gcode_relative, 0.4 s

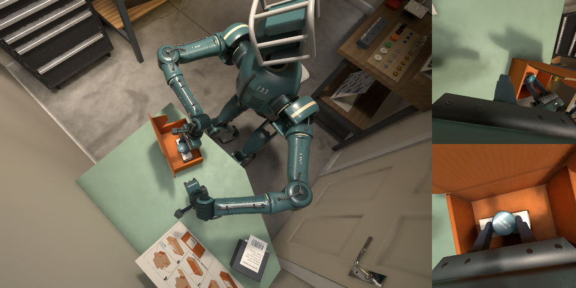R 469 18 53, 42 -6 -91, -16 -99 -1, 49. L 544 199 107, 1 -54 -84, -14 -84 53, 0. Base. Camera 579 326 981, -25 -24 -94, -83 55 8

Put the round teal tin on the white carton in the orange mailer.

T1 G91 G1 X0.0 Y0.0 Z0.0 A0.0 B0.0 C-0.2 S62.9
T2 G91 G1 X0.0 Y0.0 Z0.0 A0.0 B0.0 C0.0 S3.0
